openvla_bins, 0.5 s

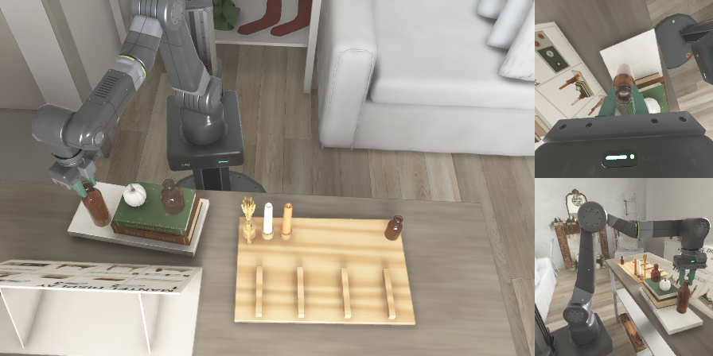R -438 21 1219, -2 58 81, 43 -73 53, 26. Base. Camera 1204, 2 -58 -81

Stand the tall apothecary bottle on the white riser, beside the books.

128 127 125 128 127 128 125 128 128 128
